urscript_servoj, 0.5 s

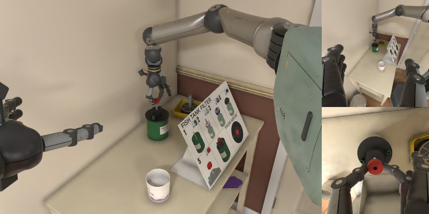R joints 91 70 -115 59 -70 12 -156, 468 -659 1026, -1 0 -100, -54 -84 1, 27, tips 0 -23 144, 23 81 144, 0 21 146, -23 78 145. L joints 89 47 -66 82 -61 56 140, 579 85 1435, -15 -95 -29, -98 18 -7, 126, tips 0 76 145, 23 -74 147, 0 -74 147, -23 -74 147. Torso joints 922. Base. Camera 364 466 1713, 6 -84 -54, -100 -5 -3
servoj([1.5926, 1.2170, -2.0064, 1.0347, -1.2183, 0.2090, -2.7182]) # right
rq_move(200) # right
set_thumb([0.000, -0.023, 0.144]) # right
set_index([0.023, 0.081, 0.144]) # right
set_middle([0.000, 0.021, 0.146]) # right
set_ring([-0.023, 0.078, 0.145]) # right
servoj([1.5487, 0.8120, -1.1470, 1.4343, -1.0676, 0.9750, 2.4516]) # left
rq_move(0) # left
set_thumb([0.000, 0.076, 0.145]) # left
set_index([0.023, -0.074, 0.147]) # left
set_middle([0.000, -0.074, 0.147]) # left
set_ring([-0.023, -0.074, 0.147]) # left
set_torso([0.922])
set_base([0.000, 0.000, 0.0000])

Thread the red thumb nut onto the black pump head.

servoj([1.5853, 1.2134, -2.0057, 1.0340, -1.2119, 0.2099, -2.7140]) # right
rq_move(230) # right
set_thumb([0.000, -0.003, 0.137]) # right
set_index([0.023, 0.080, 0.145]) # right
set_middle([0.000, -0.009, 0.132]) # right
set_base([0.000, 0.000, -0.0003])
